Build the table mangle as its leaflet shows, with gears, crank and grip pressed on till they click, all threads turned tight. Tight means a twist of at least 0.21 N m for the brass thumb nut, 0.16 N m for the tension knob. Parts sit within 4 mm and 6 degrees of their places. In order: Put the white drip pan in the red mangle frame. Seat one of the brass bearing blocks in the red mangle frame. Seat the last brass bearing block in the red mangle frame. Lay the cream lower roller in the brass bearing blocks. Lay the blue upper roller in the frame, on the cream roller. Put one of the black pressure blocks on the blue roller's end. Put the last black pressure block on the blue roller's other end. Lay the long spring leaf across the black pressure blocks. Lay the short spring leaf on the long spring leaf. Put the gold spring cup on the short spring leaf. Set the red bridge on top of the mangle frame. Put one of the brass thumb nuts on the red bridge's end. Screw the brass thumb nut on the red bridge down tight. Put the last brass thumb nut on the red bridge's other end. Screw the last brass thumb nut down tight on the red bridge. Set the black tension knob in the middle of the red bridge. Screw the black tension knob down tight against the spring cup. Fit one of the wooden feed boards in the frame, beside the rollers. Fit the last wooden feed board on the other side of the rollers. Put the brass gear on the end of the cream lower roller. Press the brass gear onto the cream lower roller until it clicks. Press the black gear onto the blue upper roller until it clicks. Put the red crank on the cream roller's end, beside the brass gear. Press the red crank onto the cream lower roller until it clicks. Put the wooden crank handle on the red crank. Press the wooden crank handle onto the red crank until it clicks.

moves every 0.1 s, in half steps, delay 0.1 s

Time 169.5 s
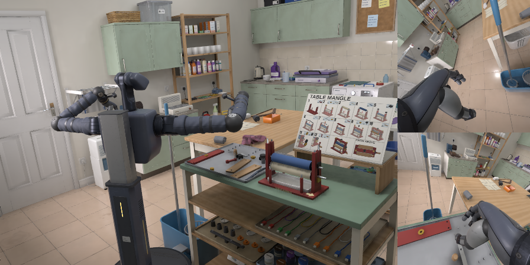C515 R538622743463593499493498600023t515521624i515573626m507544574r490540566l479539560e536597646 L347607792500600500470500405075t515498625i524408625m506408626r490460566l479460559e275598739

R544572464491472522500
R540572463493472521500
R537572464493470521500
R534570462491470520500
R526570465492472518500
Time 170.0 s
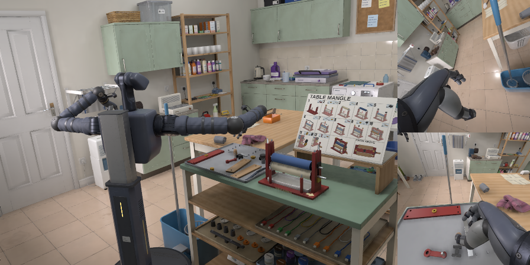C515 R549641733447583481467501594023t515521624i515573626m507544574r490540566l479539560e538602655 L347607792500600500470500405075t515498625i524408625m506408626r490460566l479460559e275598739

R520566469493474517500e501530559
R513562475494478513500 L500500500
R507554483496484509500
R501534492496490505500
hold
